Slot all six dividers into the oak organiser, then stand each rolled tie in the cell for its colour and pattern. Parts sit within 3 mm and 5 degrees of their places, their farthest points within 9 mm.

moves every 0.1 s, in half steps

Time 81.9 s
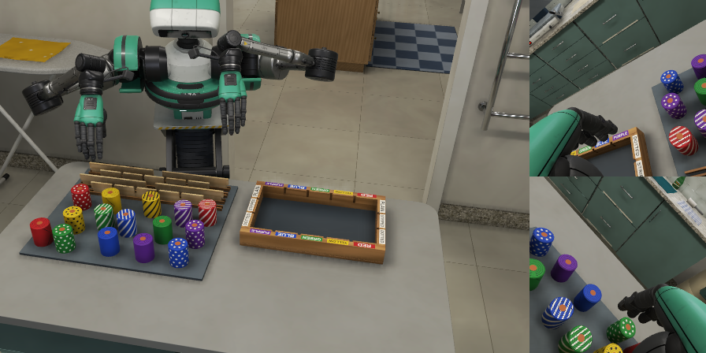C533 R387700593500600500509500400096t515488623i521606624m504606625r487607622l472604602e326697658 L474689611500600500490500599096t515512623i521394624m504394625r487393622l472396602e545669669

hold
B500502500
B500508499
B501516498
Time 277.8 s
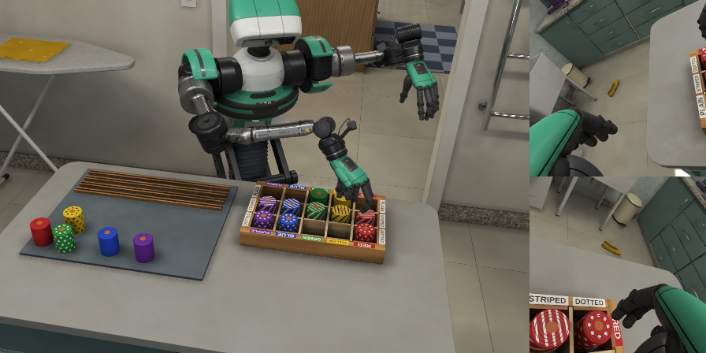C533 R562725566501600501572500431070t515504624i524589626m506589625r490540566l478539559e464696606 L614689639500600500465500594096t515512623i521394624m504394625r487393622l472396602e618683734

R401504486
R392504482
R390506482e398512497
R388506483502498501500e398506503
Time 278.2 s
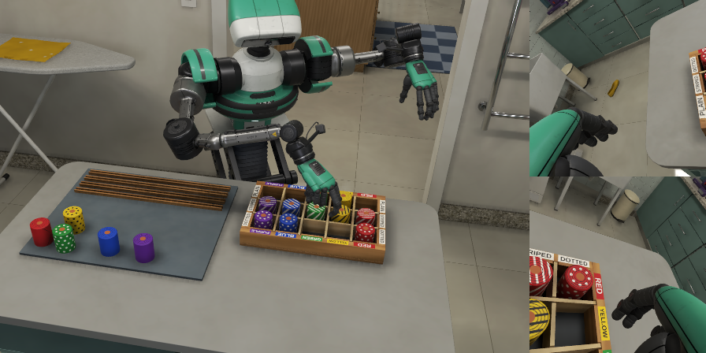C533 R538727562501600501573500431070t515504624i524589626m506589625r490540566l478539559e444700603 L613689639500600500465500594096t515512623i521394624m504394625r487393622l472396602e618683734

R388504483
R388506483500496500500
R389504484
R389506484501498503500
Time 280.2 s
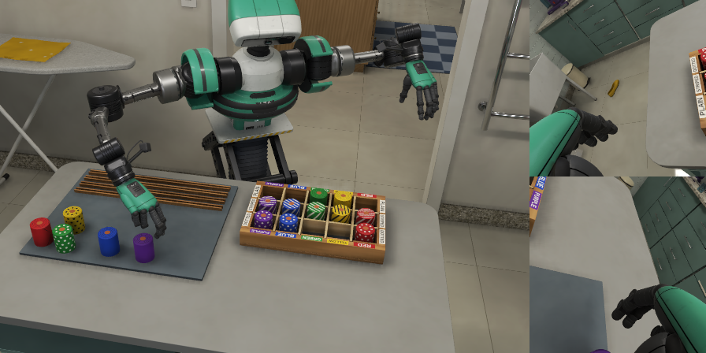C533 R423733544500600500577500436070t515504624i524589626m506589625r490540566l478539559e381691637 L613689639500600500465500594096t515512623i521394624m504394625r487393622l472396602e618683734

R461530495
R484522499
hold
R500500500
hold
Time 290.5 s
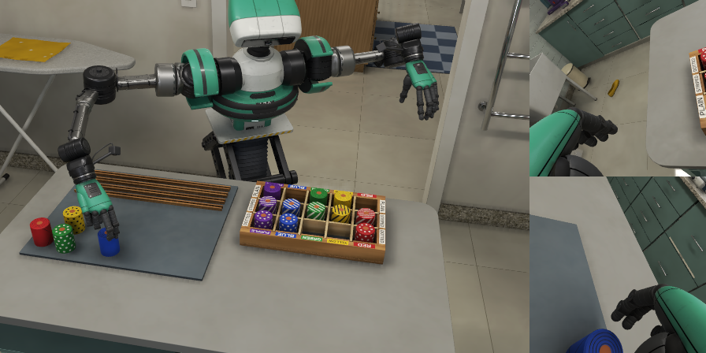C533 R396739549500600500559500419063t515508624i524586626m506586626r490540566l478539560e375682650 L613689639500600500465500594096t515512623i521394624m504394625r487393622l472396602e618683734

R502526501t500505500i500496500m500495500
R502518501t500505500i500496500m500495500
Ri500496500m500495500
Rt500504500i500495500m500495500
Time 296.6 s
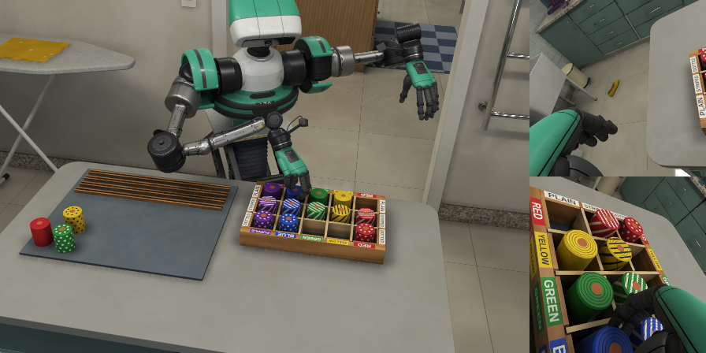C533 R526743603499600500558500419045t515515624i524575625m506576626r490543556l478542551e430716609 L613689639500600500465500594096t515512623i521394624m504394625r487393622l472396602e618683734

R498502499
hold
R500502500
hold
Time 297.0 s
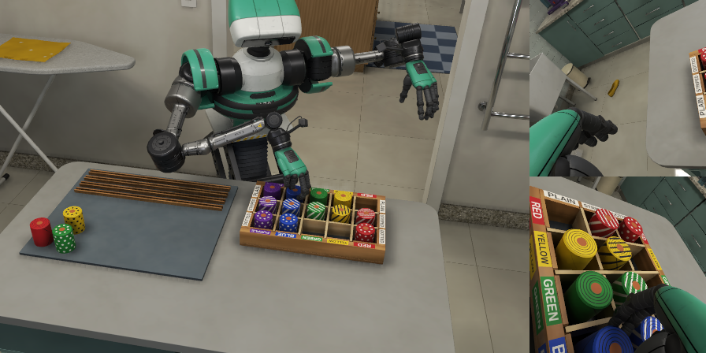C533 R526743603499600500558500419045t515515624i524575625m506576626r490543556l478542551e430716610 L613689639500600500465500594096t515512623i521394624m504394625r487393622l472396602e618683734

hold
Rt500510499i499495500m500494499
R498500499t500503500i500498500m500498500
Rt500499500i500501500m500501500
R500500500t500499500
Rt500499500i500502500m500502500
R500496500t500498500i500503500m500503500
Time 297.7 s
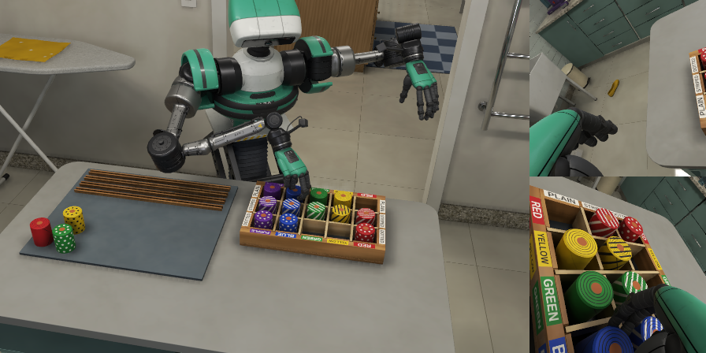C533 R526743603499600500558500419049t515513624i524577626m506577626r490543556l478542551e430716609 L613689639500600500465500594096t515512623i521394624m504394625r487393622l472396602e618683734

R498478499t500495500i500507500m500507500r500499501l500499501
R493458496t500490500i500511500m500512500r500499502l500500503
R471450480t500492500i499510500r500498506l500499504e477470494
R446454459500502500500r500499504l501498506
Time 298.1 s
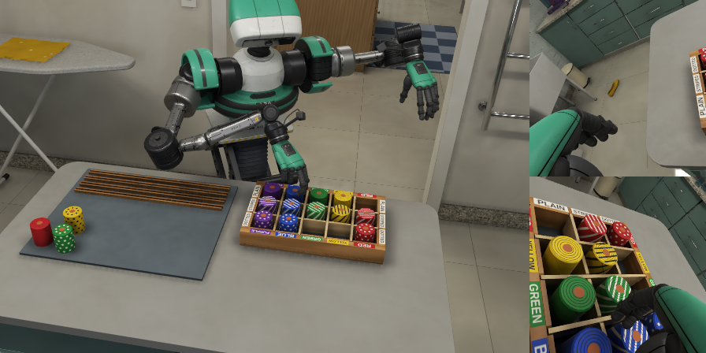C533 R522735599499600500558500418069t515504624i524588626m506589626r490541560l478541554e428713609 L614689639500600500465500594096t515512623i521394624m504394625r487393622l472396602e618683734

R424470445500504500500t500499500m500502499r500497504
R414488437500506500500r500498503l501499502
R411500434r500499503l500500502
R412502434500504500500r500500502
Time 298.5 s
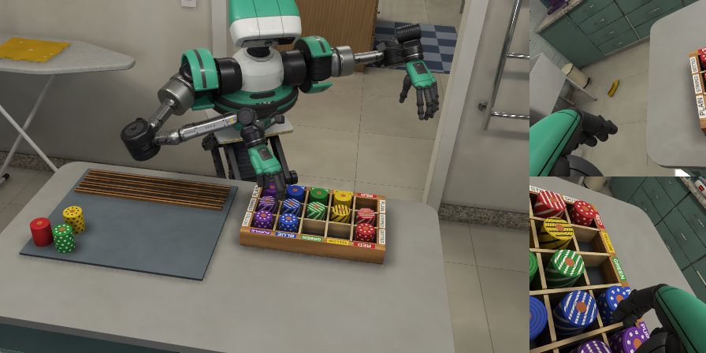C533 R506733588500600500555500417071t515504624i523589626m506590625r490539563l478540558e411708613 L613689639500600500465500594096t515512623i521394624m504394625r487393622l472396602e618683734

R409500438500506500500r500500502e420470543
R405500443500506500500r500500502l501500501e425464546
R400500453r500501501
R395500467500504500500r500501501
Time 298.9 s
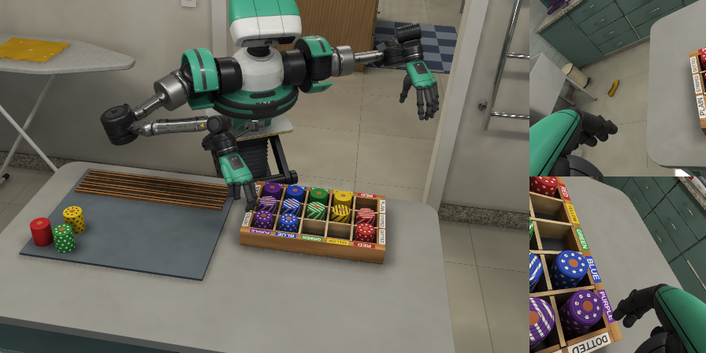C533 R484733575500600500552500415071t515504624i523589626m506590625r490540565l479540559e394702624 L613689639500600500465500594096t515512623i521394624m504394625r487393622l472396602e618683734

R393498472500506500500
R395498475
R392500476500504500500
R392500476500506500500
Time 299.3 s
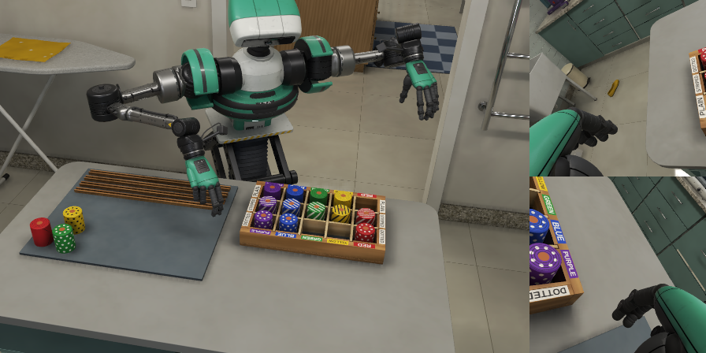C533 R461733570500600500549500413071t515504624i523589626m506590625r490540566l479540559e381691638 L613689639500600500465500594096t515512623i521394624m504394625r487393622l472396602e618683734

R392500476
R391500478500504500500
R391500486502506501500e479456563
R391500493502506501500
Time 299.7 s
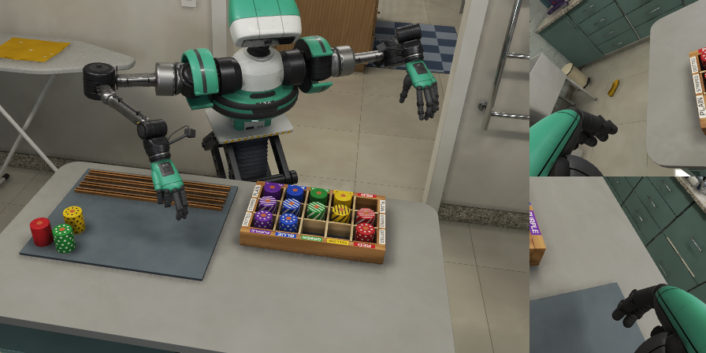C533 R438733566500600500546500411071t515504624i523589626m506590625r490540566l479540559e375679652 L613689639500600500465500594096t515512623i521394624m504394625r487393622l472396602e618683734

R390500494500504500500
R389500496500504500500
R389500496500506500500
R390500494500506500500
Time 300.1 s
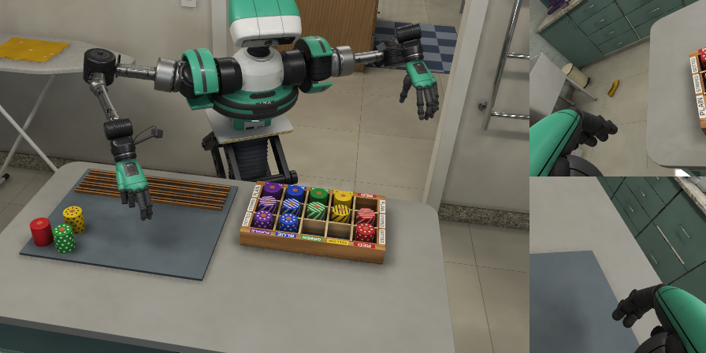C533 R414733565500600500543500410071t515504624i523589626m506590625r490540566l479540559e373673663 L613689639500600500465500594096t515512623i521394624m504394625r487393622l472396602e618683734

R390500488500506500500
R392498482
R393500474499504502500
R394500470499506502500
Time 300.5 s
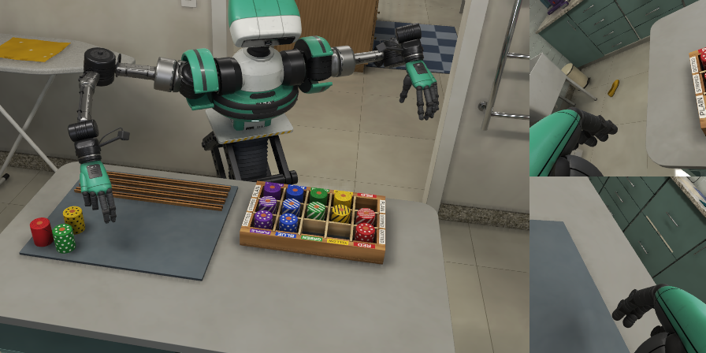C533 R391733560500600500540500408071t515504624i523589626m506590625r490540566l479540559e373673665 L613689639500600500465500594096t515512623i521394624m504394625r487393622l472396602e618683734

R395500467
R397500467502504501500
R403502469500504500500
R412504472499506502500
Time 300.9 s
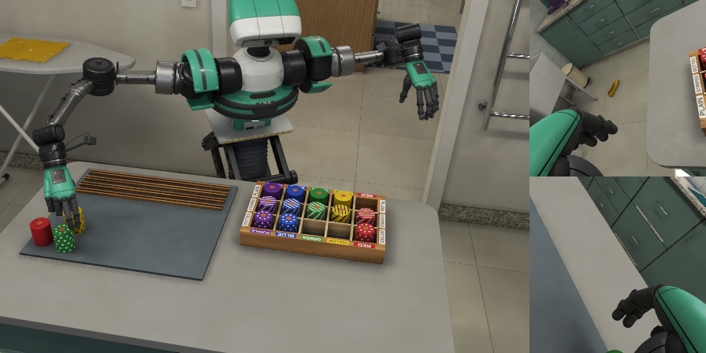C533 R370733554501600500537500407071t515504624i523589626m506590625r490540566l479540559e373678658 L613689639500600500465500594096t515512623i521394624m504394625r487393622l472396602e618683734

R437518481
R463528490
R484522497
R496508499
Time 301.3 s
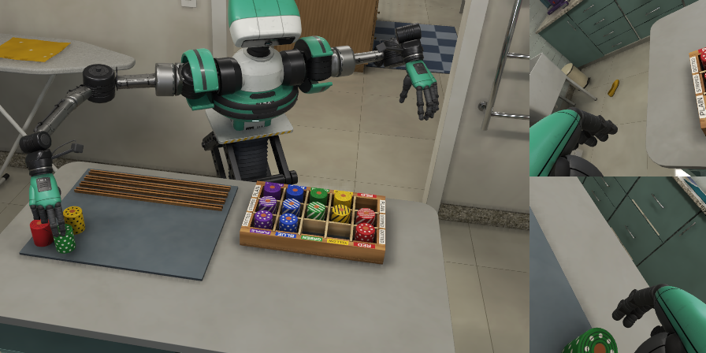C533 R363737552500600500535500406071t515504624i523589626m506590625r490540566l479540559e374682653 L613689639500600500465500594096t515512623i521394624m504394625r487393622l472396602e618683734

hold
hold
R506506502t500503500i500498500m500497500
R509514503t500505500i500496500m500495500
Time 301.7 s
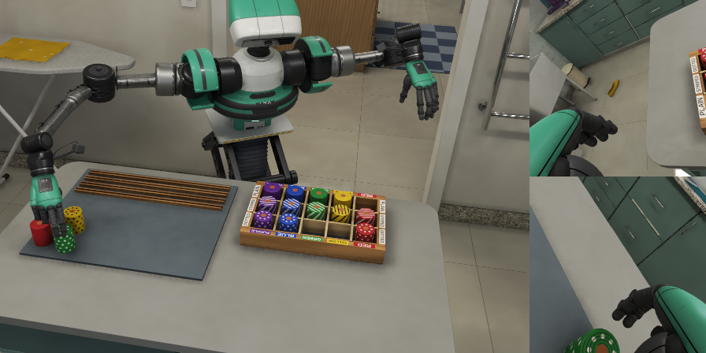C533 R364738552500600500535500406068t515505624i523589626m506588625r490540566l479540559e374681653 L613689639500600500465500594096t515512623i521394624m504394625r487393622l472396602e618683734

R507526504t500505500m500495500
R504534501t500505500i500496500m500495500
R502524501t500504500i500496500m500495500
Rt500504500i500496500m500495500
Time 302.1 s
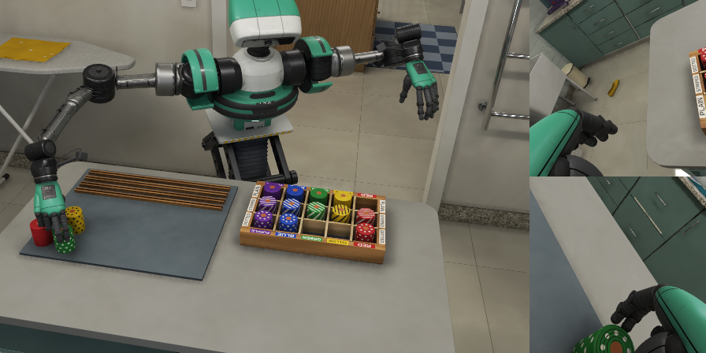C533 R364744552500600500535500406057t515511624i523583626m506582625r490540566l479540559e374682653 L613689639500600500465500594096t515512623i521394624m504394625r487393622l472396602e618683734

R500500500t500504500i500496500m500495500
Rt500504500i500495500m500495500
Rt500504500i500495500m500495500
Rt500504500i500495500m500495500
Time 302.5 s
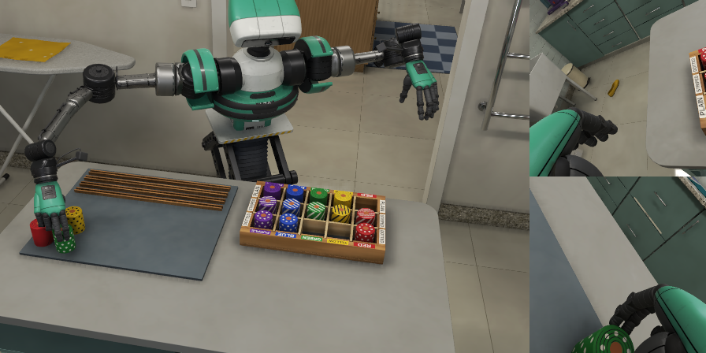C533 R365744552500600500535500406048t515514624i523578626m506577625r490540566l479540559e374682653 L613689639500600500465500594096t515512623i521394624m504394625r487393622l472396602e618683734

Rt500499500i500495500m500501500
Rt499500500i500499500m501500500
Rt500506499i500498499m500498499
R499498502t501512499i500496499m500494499r500500497l500500498
R499496502t501515498i500494499m499493498
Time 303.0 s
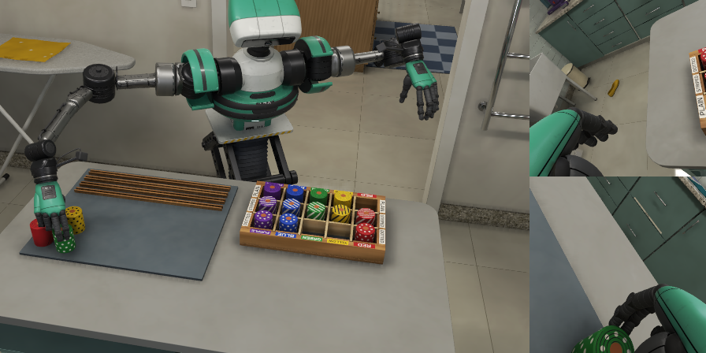C533 R365744552500600500535500406047t515515624i524577625m506577625r490540565l479540559e374682653 L613689639500600500465500594096t515512623i521394624m504394625r487393622l472396602e618683734

R500490500r500500497l501500497
R500470500i499493499m500493498r500500497
R500448500m500493499r500500497l501500498
R506420500l500500498
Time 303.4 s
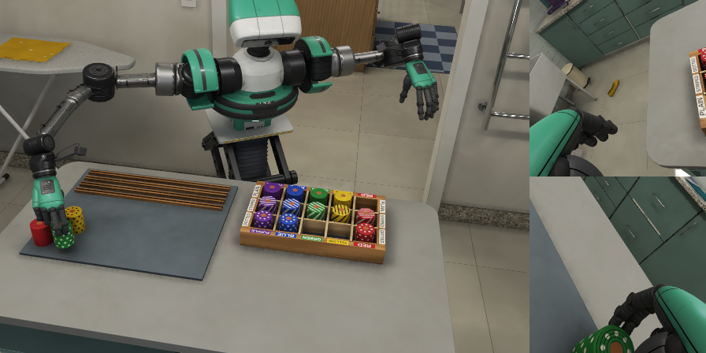C533 R364738552500600500535500406046t515515624i524576625m506576625r490540561l479540556e374681654 L613689639500600500465500594096t515512623i521394624m504394625r487393622l472396602e618683734

R519404500r500500497l500500498
R552420503
R587452506r500501497l500501498
R609478509501498498500
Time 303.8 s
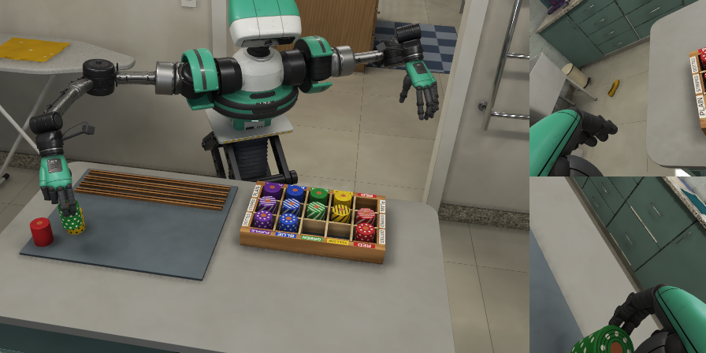C533 R375722553499600500535500406046t515515624i524576625m506576625r490540559l479540554e373678657 L613689639500600500465500594096t515512623i521394624m504394625r487393622l472396602e618683734

R615492509e497494514
R616498508500498500500r499501499l500501498e499500504
R616500508500498500500
R616500508
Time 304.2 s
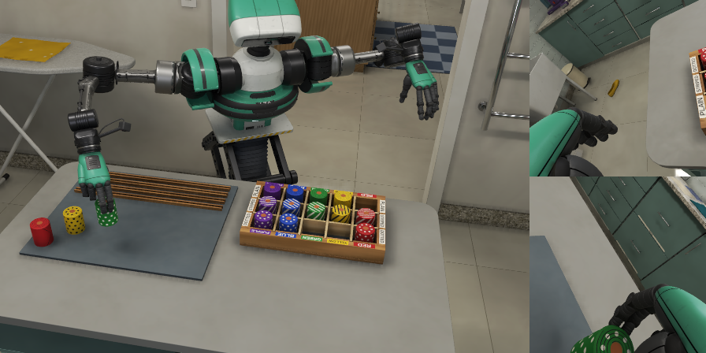C533 R399721554499600500537500407046t515515624i524576625m506576625r490541557l478541552e373677658 L613689639500600500465500594096t515512623i521394624m504394625r487393622l472396602e618683734

R615500509501498498500r500502499
R615500509
R615500509500498500500
R616498508
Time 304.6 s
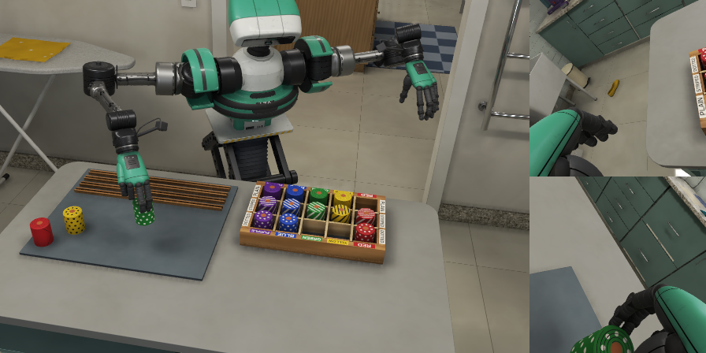C533 R424722556500600500538500407046t515515624i524576625m506576625r490543556l478542551e375679653 L613689639500600500465500594096t515512623i521394624m504394625r487393622l472396602e618683734

R616498508501498498500
R616498508501498498500
R616498508
R616498508500498500500
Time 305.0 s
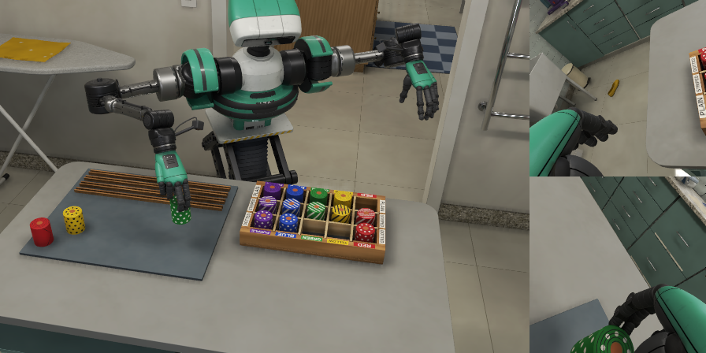C533 R445722558500600500539500408046t515515624i524576625m506576625r490543556l478542551e380688640 L613689639500600500465500594096t515512623i521394624m504394625r487393622l472396602e618683734

R615500509500496500500
R615500509e558542429
R615498509e569534428
R616498508498498499500
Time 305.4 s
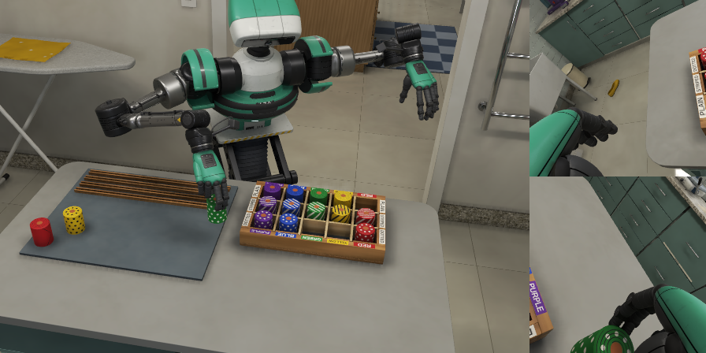C533 R473722560500600500540500408046t515515624i524576625m506576625r490543556l478542551e393697624 L613689639500600500465500594096t515512623i521394624m504394625r487393622l472396602e618683734

R616498508
R615500509500498500500
R615498509
R615498509500498500500
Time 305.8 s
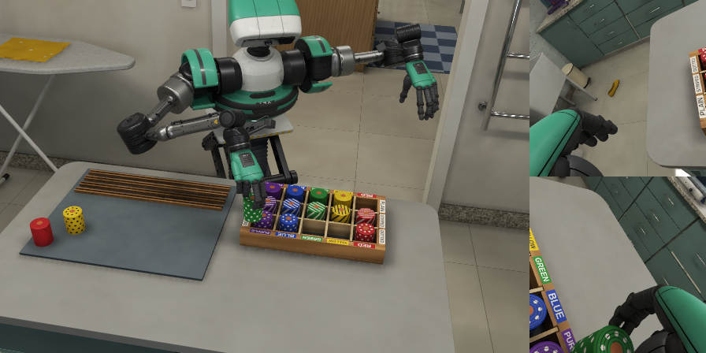C533 R497721561500600500541500409046t515515624i524576625m506576625r490543556l478542551e412703611 L613689639500600500465500594096t515512623i521394624m504394625r487393622l472396602e618683734

R615500509e598500461
R615500509498498499500
R615500509
R611508508
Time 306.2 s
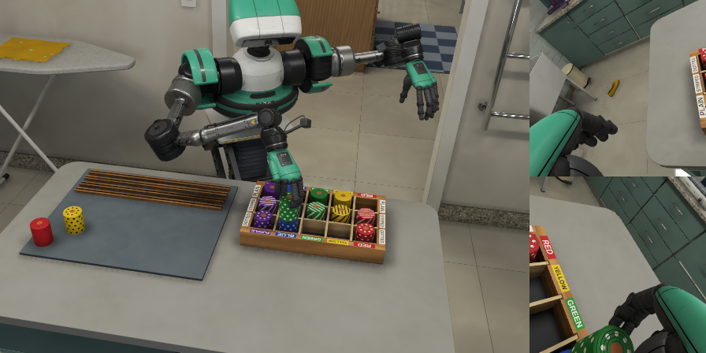C533 R522722563500600500542500409046t515515624i524576625m506576625r490543556l478542551e433703605 L613689639500600500465500594096t515512623i521394624m504394625r487393622l472396602e618683734

R601520507500498500500
R568536506
R530544504
R506532500499500497500
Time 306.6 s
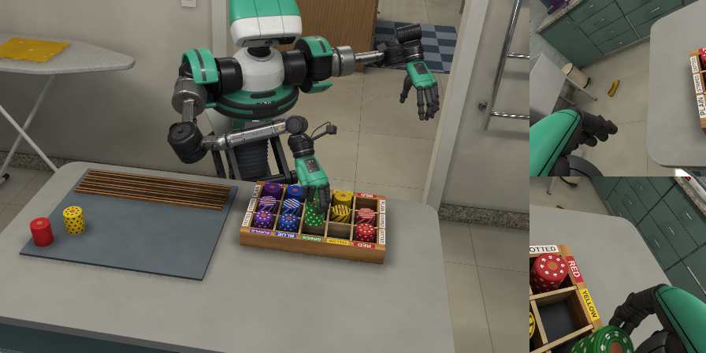C533 R537727564499600500543501410046t515515624i524576625m506576625r490543556l478542551e446705604 L614689639500600500465500594096t515512623i521394624m504394625r487393622l472396602e618683734

hold
hold
hold
R502518501499500504500e500498500
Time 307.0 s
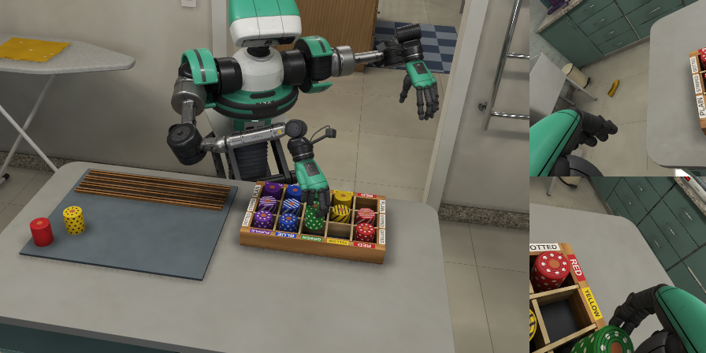C533 R537730564500600500543500410046t515515624i524576625m506576625r490543556l478542551e446706605 L613689639500600500465500594096t515512623i521394624m504394625r487393622l472396602e618683734

R502538501498500506500
R502550501498500506500
R500554500
R500544500
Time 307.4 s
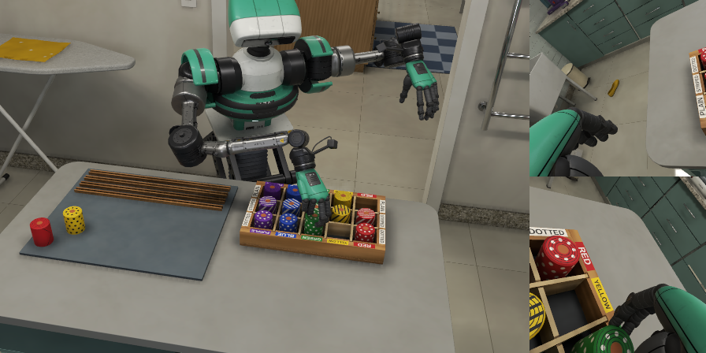C533 R537738564497600499543500410046t515515624i524576625m506576625r490543556l478542551e446708605 L613689639500600500465500594096t515512623i521394624m504394625r487393622l472396602e618683734

R497530501
R499514502
hold
hold
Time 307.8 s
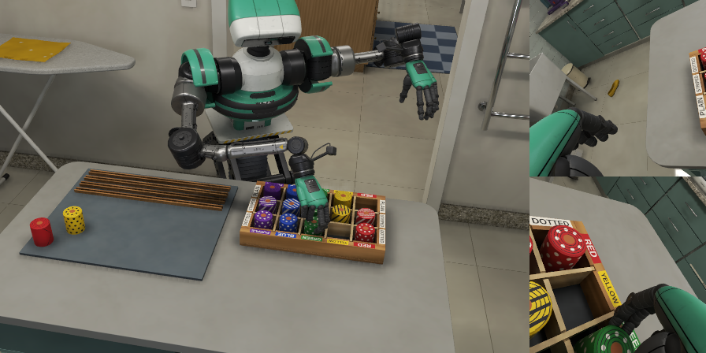C533 R537744564497600499543500410046t515515624i524576625m506576625r490543556l478542551e446710606 L613689639500600500465500594096t515512623i521394624m504394625r487393622l472396602e618683734

hold
R500500500t500507499i499497500m500496499
R500498500t501500500i500500501m500499500
Rt500499500i500501500m500501500
Rt500499500i500502500m500502500
Rt500498500i500502499m500503500
R500494500t500498500i500503500m500503500
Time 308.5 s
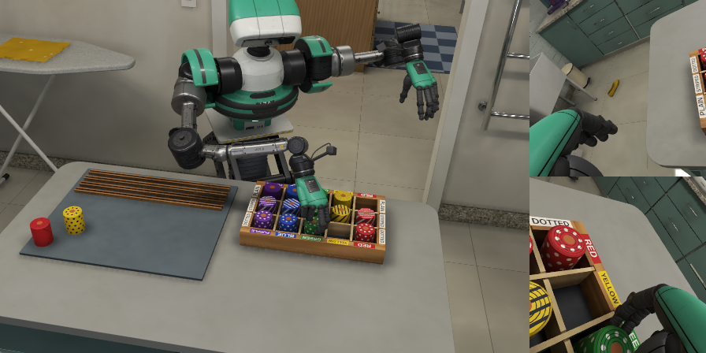C533 R537743564497600499543500410050t515513624i523578625m506578625r490543556l478542551e446710606 L613689639500600500465500594096t515512623i521394624m504394625r487393622l472396602e618683734

R498476499t500492500i500508500m500509500r500500503l500499501
R491456501t500492500i500510500m500510500r500499504l501498505
R459448503r500497505l500499504
R423456503r500498506l500499503e429484497
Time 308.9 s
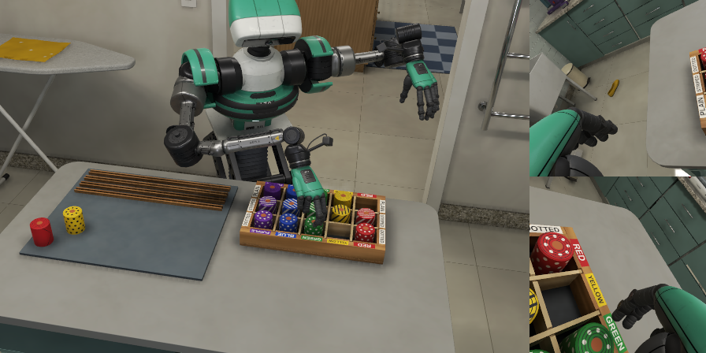C533 R532735565497600498543500410068t515505624i524588625m506589625r490541561l478540555e443708605 L614689639500600500465500594096t515512623i521394624m504394625r487393622l472396602e618683734

R396474503r500500504l500500502e403492507
R385490503503500499500i500501500r500501503e392498518
R382498504r500500502l500500502e389498530
R384502507e389494536
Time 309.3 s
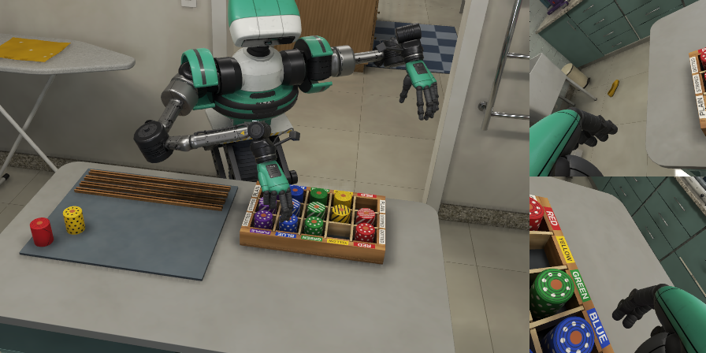C533 R508733566498600499543500410070t515504624i524589625m506589625r490541565l478540557e422707608 L613689639500600500465500594096t515512623i521394624m504394625r487393622l472396602e618683734

R384502507l500500502e390486545
R382502506r500500501
R382498504l501500501
R384500505501500498500l501500501
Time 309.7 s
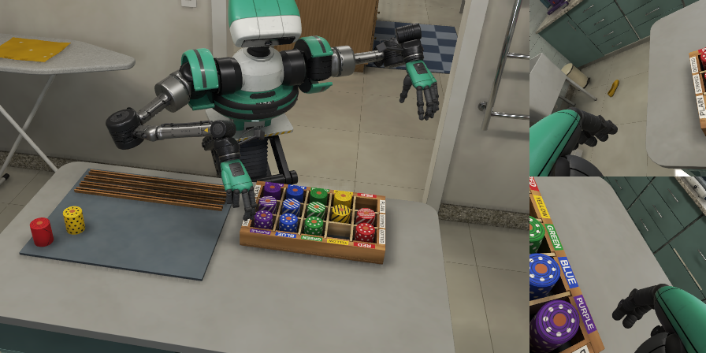C533 R484733567498600499543500410070t515504624i524589625m506589625r490540566l478540559e399703619 L613689639500600500465500594096t515512623i521394624m504394625r487393622l472396602e618683734

R384500505
R384500505l500499501
R384500505502500501500
R384498505
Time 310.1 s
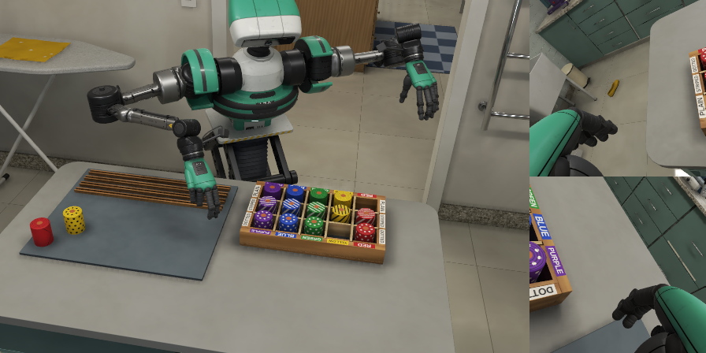C533 R459733568498600499543500410070t515504624i524589625m506589625r490540566l478539560e381691637 L613689639500600500465500594096t515512623i521394624m504394625r487393622l472396602e618683734

R384498507
R382500504
R382500504e478444583
R384500505501500498500e488456574
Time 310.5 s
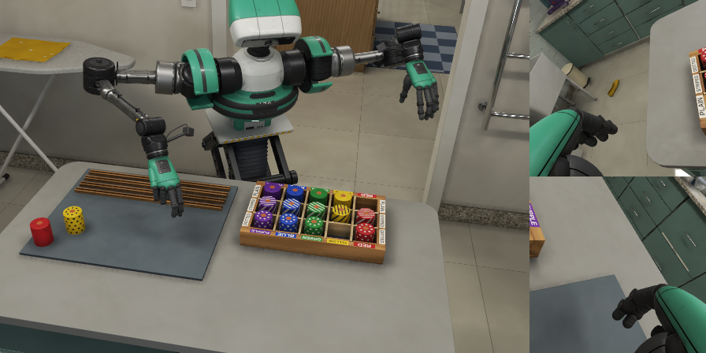C533 R435733569499600499543500410070t515504624i524589625m506589625r490540566l478539560e374677656 L613689639500600500465500594096t515512623i521394624m504394625r487393622l472396602e618683734

R384500505e492466567
R384500505
R384498505
R384500505
